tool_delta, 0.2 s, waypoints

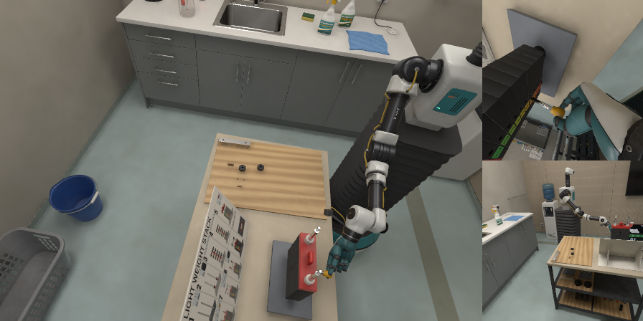R 374 915 208, -49 2 -87, 5 100 0, 7, tips 18 32 124, 16 63 125, 6 45 63, -10 43 56, -22 42 51. Base. Camera 1048, 6 80 60, 100 -7 0

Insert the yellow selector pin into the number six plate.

R504499501500500500493t501523491i504476491m500500500r500500500l501499501 B500500500
